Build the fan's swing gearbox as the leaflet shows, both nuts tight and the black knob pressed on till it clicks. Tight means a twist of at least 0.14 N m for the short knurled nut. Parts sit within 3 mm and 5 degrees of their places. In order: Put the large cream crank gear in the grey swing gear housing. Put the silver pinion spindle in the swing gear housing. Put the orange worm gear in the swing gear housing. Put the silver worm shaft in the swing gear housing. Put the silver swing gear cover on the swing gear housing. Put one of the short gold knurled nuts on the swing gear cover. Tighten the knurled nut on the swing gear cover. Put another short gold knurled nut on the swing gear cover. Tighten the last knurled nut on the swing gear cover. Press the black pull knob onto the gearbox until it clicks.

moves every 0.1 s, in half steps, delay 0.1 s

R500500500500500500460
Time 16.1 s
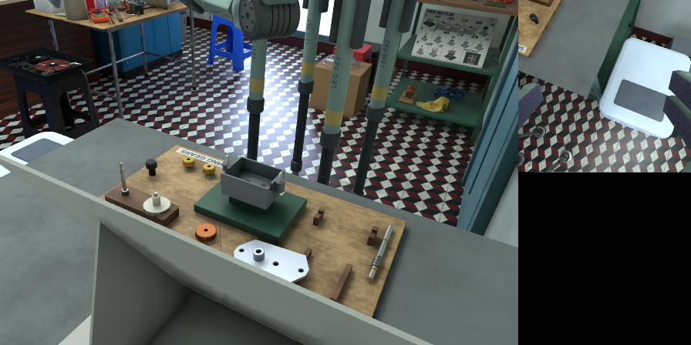C533 R411551477495576435401503511120e458560574

R503502492502500501460
R509506482503502500460
R521512463508504499460
R532516444511504499460
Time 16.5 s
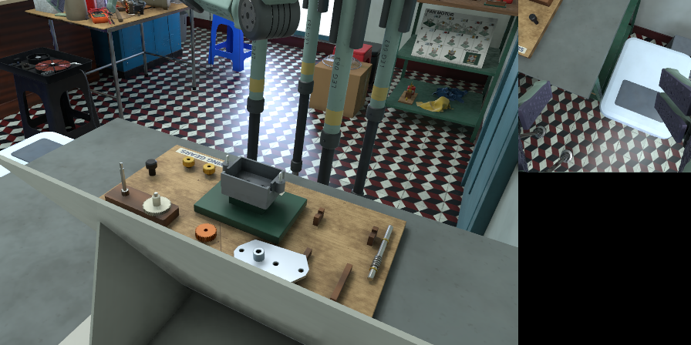C533 R412552475494577436401503512102e457559574

R542522424514506498460
R548526410517508498460
R550528407520508498460
R553528407520508498460
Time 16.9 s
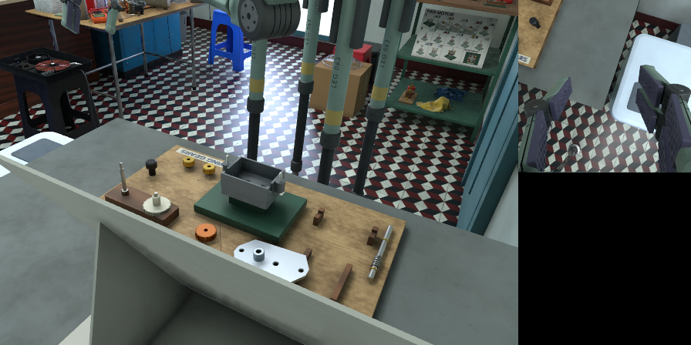C533 R420556461493583445401502516070e451549569

R553528407518508496465
R551526406518506496500
R550526407518506496500
R553528404518508496500
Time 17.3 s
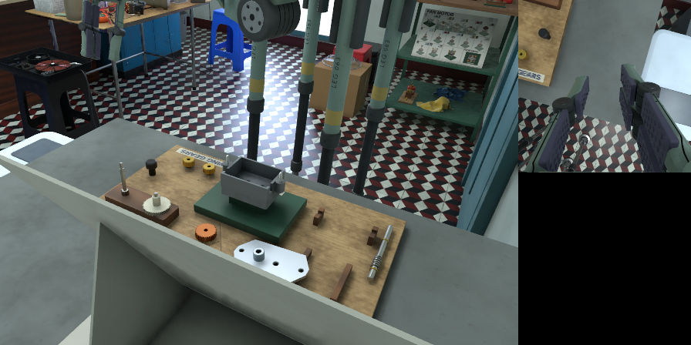C533 R432562438492591460403501522029e439532553

R553528404518508496500e445462370
R551526406517508495500e440498356
R553528404517508495500e451504349
R551528406518508496500e466506349
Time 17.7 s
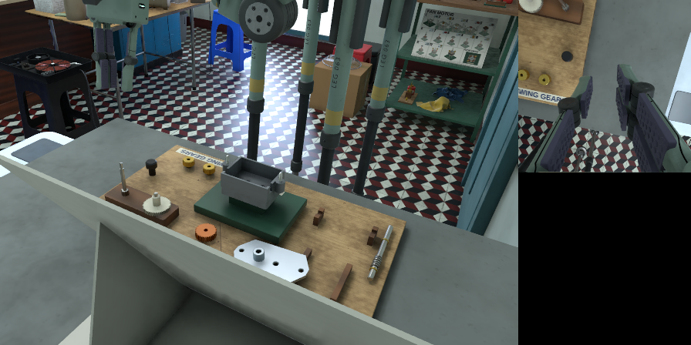C533 R444569418493596473404501528026e428523525

R553526407517508495500e481510350
R554526405517508495500e497502355
R553528404517506495500
R550526407517506495500
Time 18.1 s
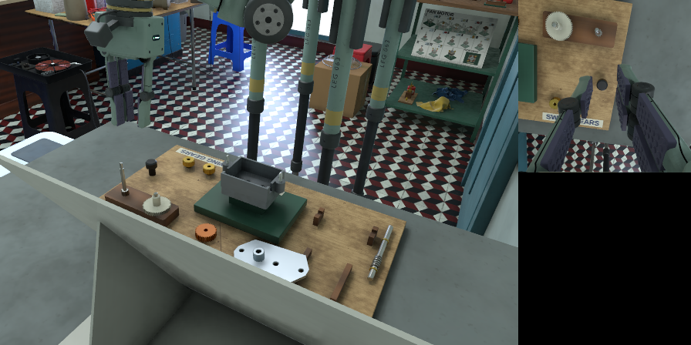C533 R455574398496599487406500534026e424524493

R547528415515506494500
R541530425514506496500
R529526447508504496500
R518520468504502498500
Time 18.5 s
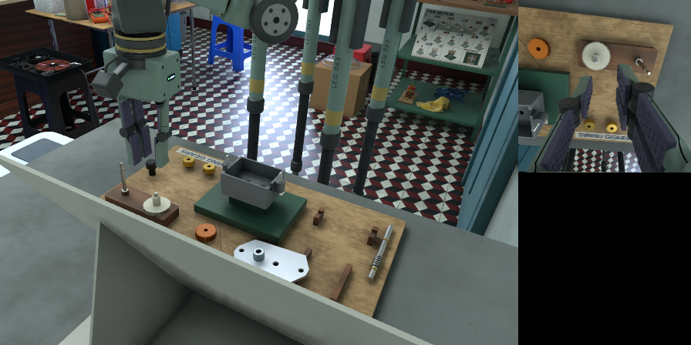C533 R465581381499600499407500538026e430524467

R507512485501502498500
hold
R500500500
hold
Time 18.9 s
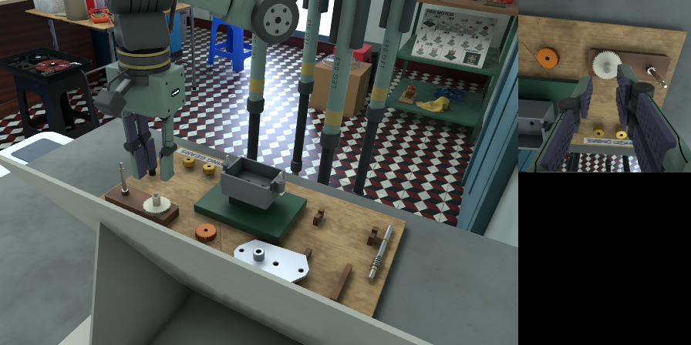C533 R466583378500600500408500539026e432526461

hold
R497510500
R496524499
R496536499
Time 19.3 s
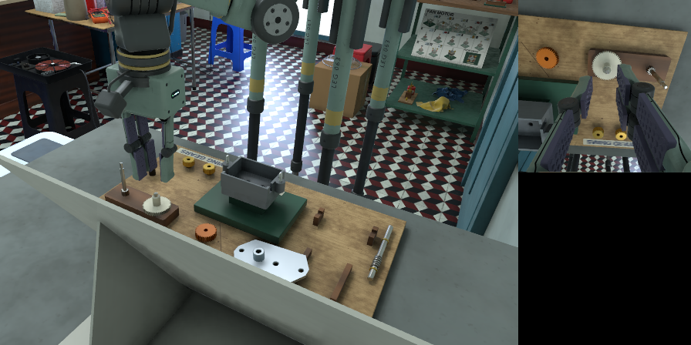C533 R466584378500600500408500539026e432526461

R497538500
R499536502
R500534500
R498526499
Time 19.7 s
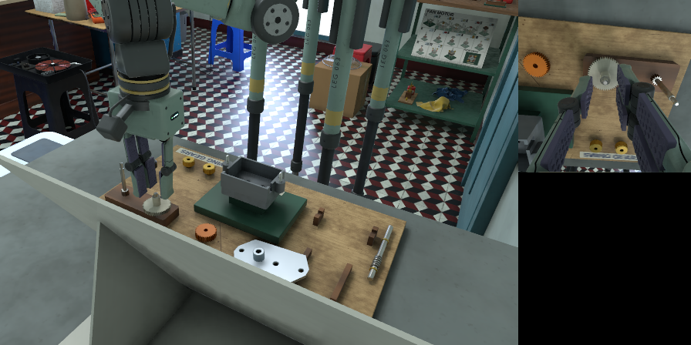C533 R465592378500600500408500539026e430529461

R500522500
R500514500
hold
R500500500
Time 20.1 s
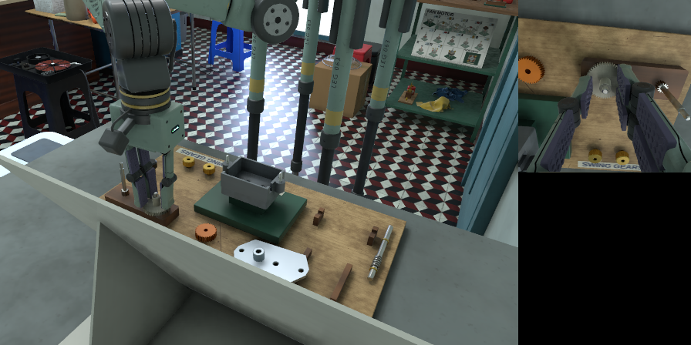C533 R465596378500600500408500539026e430532461

R500500500500500500474
hold
hold
hold
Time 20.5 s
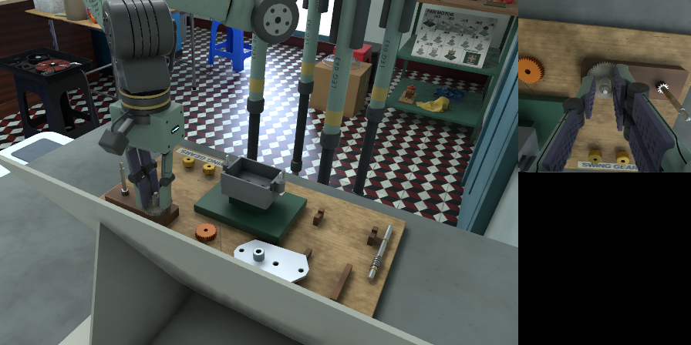C533 R465596378500600500408500539019e430532461

hold
hold
hold
hold
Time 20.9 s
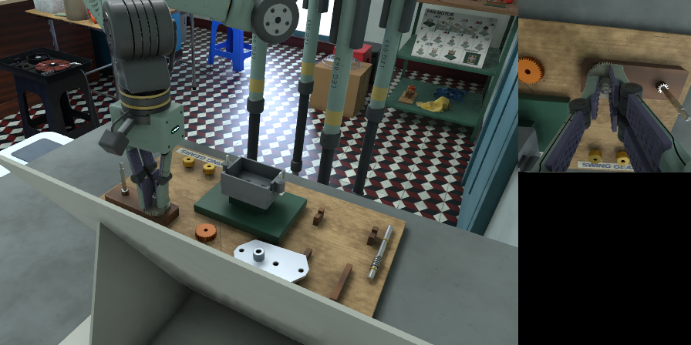C533 R465596378500600500408500539010e430532461

R500496500
R500492500
R500484500
R502480501
R509478502
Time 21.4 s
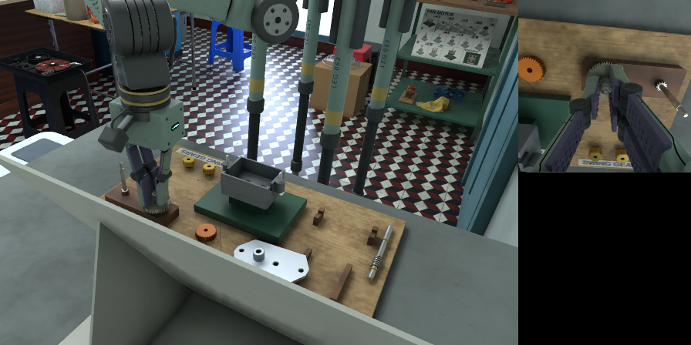C533 R465594378500600500408500539009e430531461

R518480504
R534470509
R549458513
R563446514
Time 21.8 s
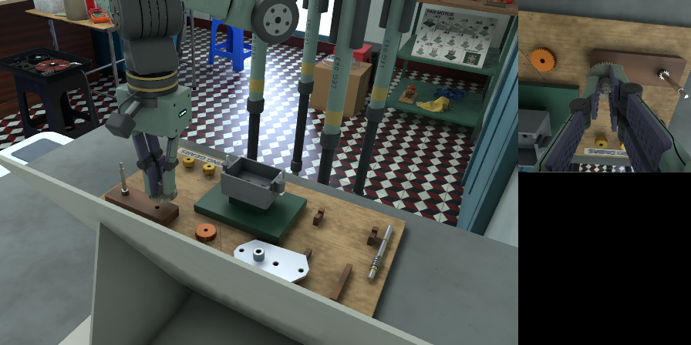C533 R469589379500600500408500539009e431528461

R570442514e518476484
R576444517e514498476
R578452518e515498474
R575474518e518494474
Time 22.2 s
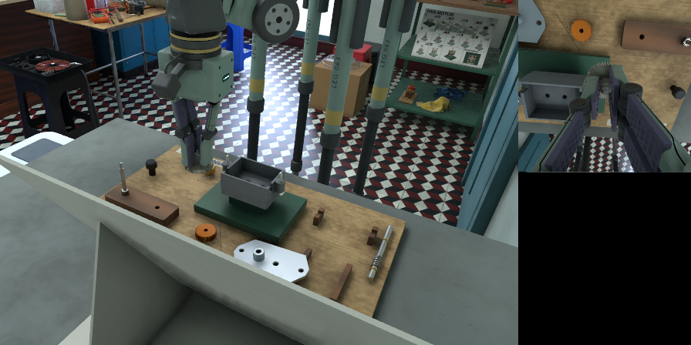C533 R484577382500600500408500539009e435523457

R569496516
R553522511
R533536506
R518536504
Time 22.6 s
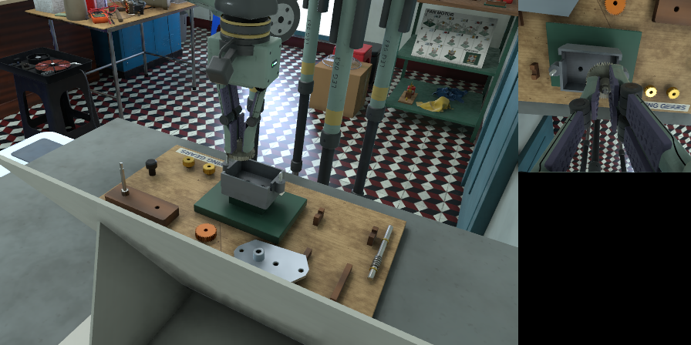C533 R498575385500600500408500539009e438522452

R506526502
R502516501
hold
R498500499
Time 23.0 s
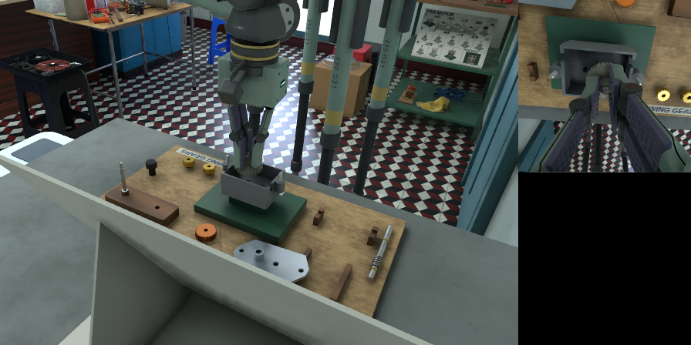C533 R500581386500600500408500539009e438525451

hold
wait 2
R500502500
R500506500
R500508500
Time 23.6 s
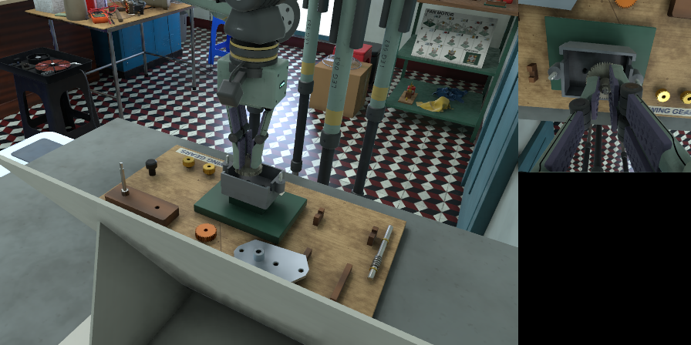C533 R500582386500600500408500539009e438525451

R500508500
R500510500
R500510500
R500510500
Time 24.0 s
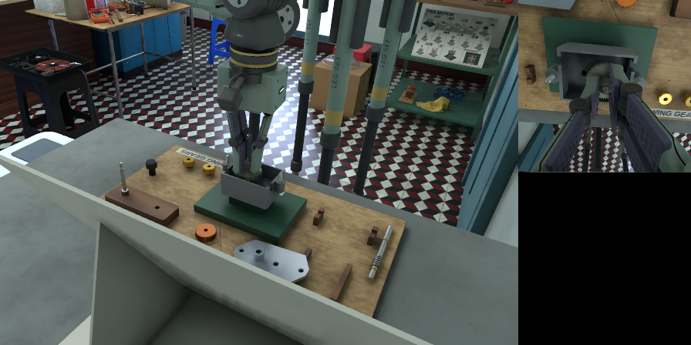C533 R500584386500600500408500539009e438526451

R500510500
R500510500
R500510500
R500508500
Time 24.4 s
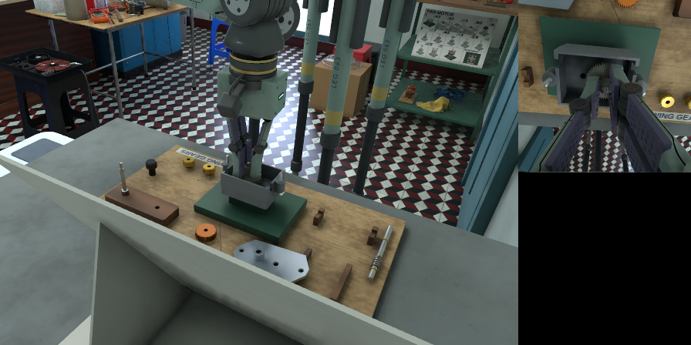C533 R500586386500600500408500539009e437527451

R500508500
R500508500
hold
hold
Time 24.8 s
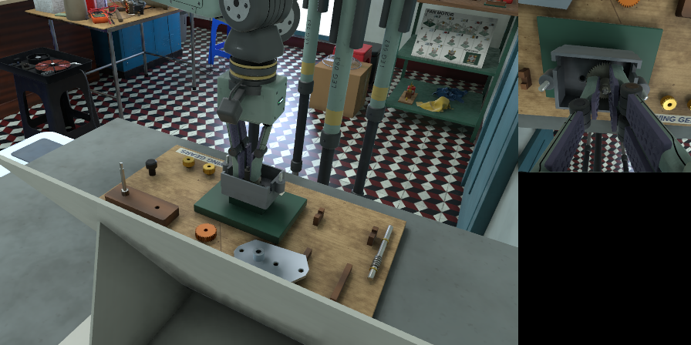C533 R500587386500600500408500539009e437527450

R500502500501500498510
R500502500501500498506
R500500500500500500500
hold
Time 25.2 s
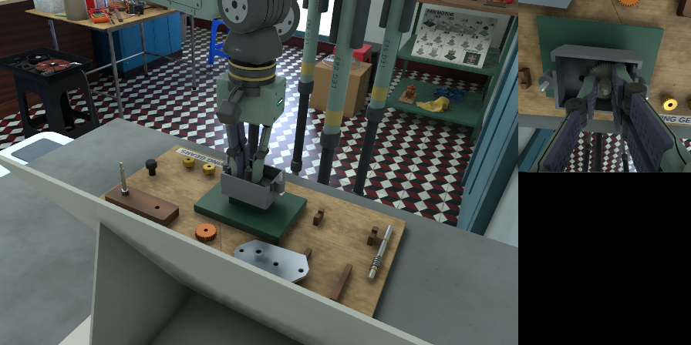C533 R500588386501600501408501539016e437528450

hold
hold
R500494500
R500488500
R500478500
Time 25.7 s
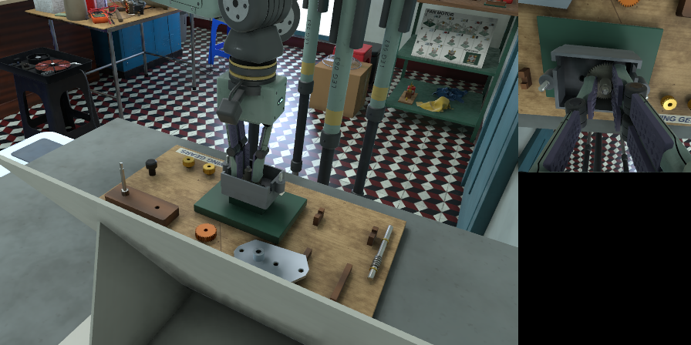C533 R500587386501600500408500539016e437527450

R500472500500500500507
R497470500495502503500
R493474499488504506500
R480472502477506510500e482502526
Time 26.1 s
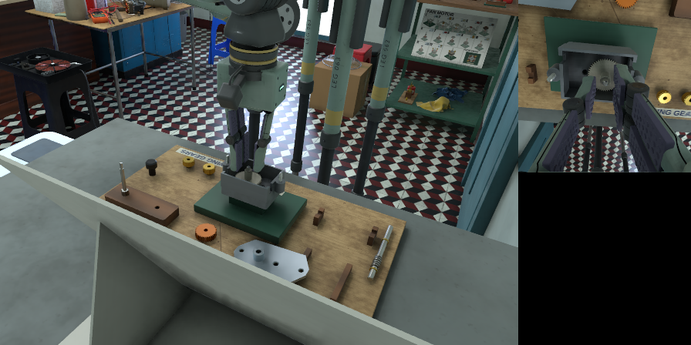C533 R500582386500600499408500539022e438524451

R465472506469508514500e469510542
R440480509462510519500e464496568
R419490512456512524500e457508583
R408502517453514527500e452532587
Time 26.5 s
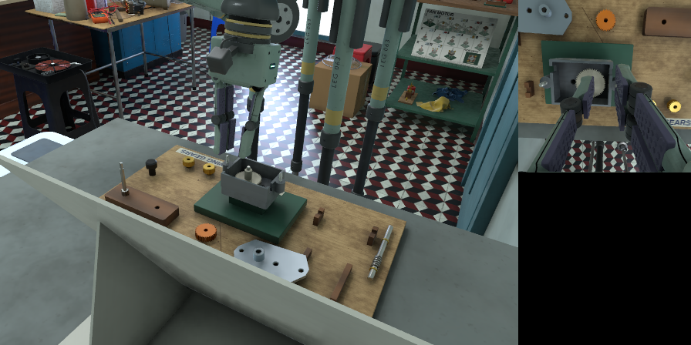C533 R492577386489597478410500544023e432524461

R404514516453514527500
R401520516455514528500
R404522516458514528500
R419524512463512524500
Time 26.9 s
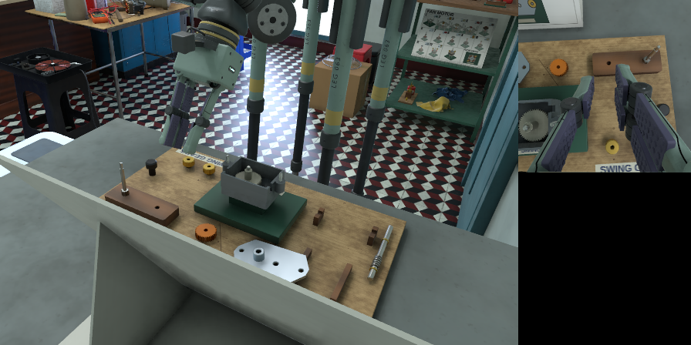C533 R472579390468580449415500553023e424529481

R433524508471510521500
R452518503480506515500
R472512501488502509500
R488508499
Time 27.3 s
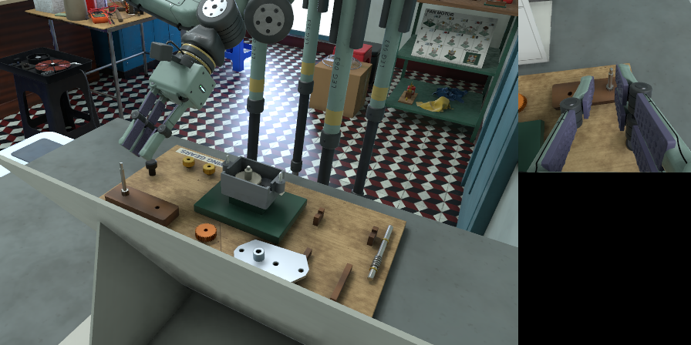C533 R458583392454563437419500559023e421534492

R497504500
hold
hold
R494508495500502500500
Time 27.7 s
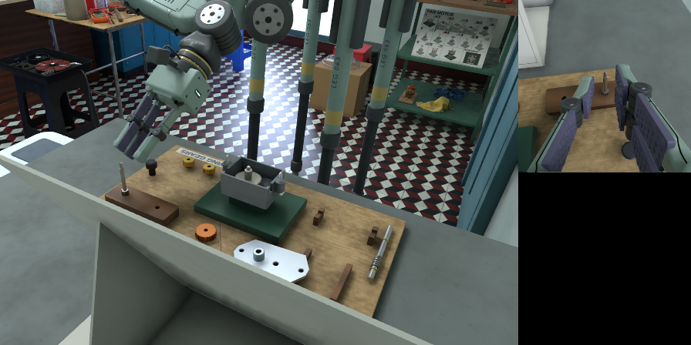C533 R456584391453559435419500559023e420535493

R489518489
R487522484502502501500
R488522486
R491520488500500500500
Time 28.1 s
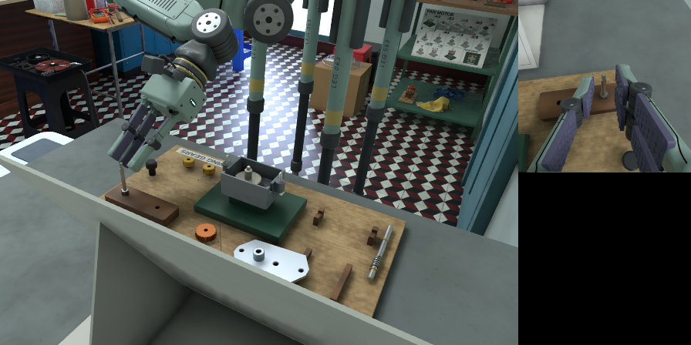C533 R454587389452559436420500560023e420536492

R491518488
R493514489
R495510493
R498504496
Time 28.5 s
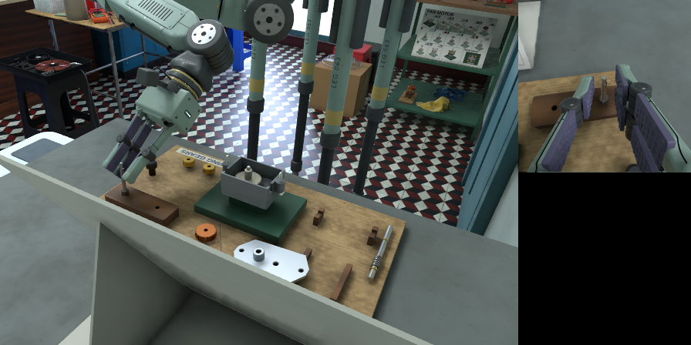C533 R452591387452559436420500560023e420539490

R498502499
hold
R500500500500500500478
hold
hold
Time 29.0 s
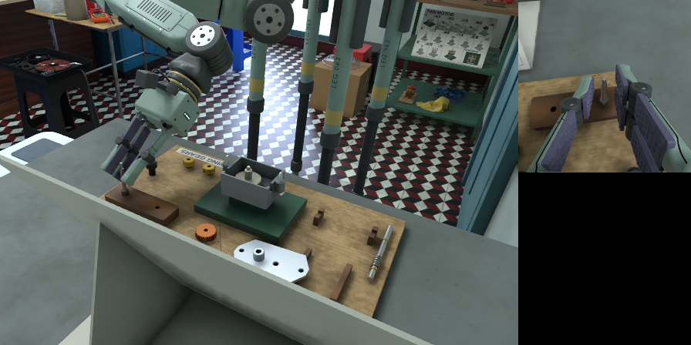C533 R452591386452559436420500560022e420539490

hold
hold
hold
hold
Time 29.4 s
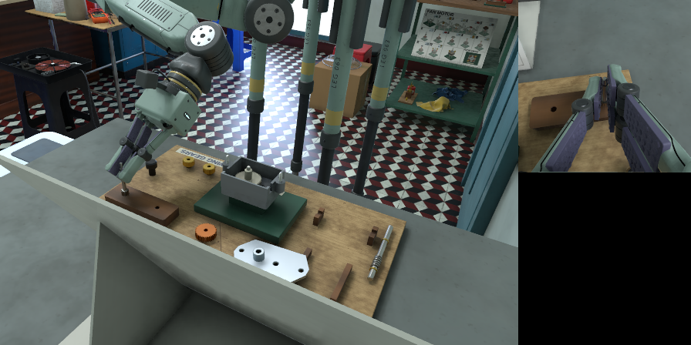C533 R452591386452559436420500560005e420539490

hold
R500496500
R500494500
R500490500
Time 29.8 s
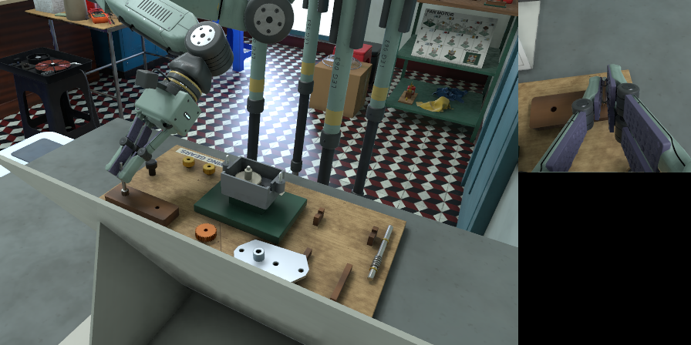C533 R452591386452559436420500560005e420539490

R500486500
R500482500
R502482501
R510482500
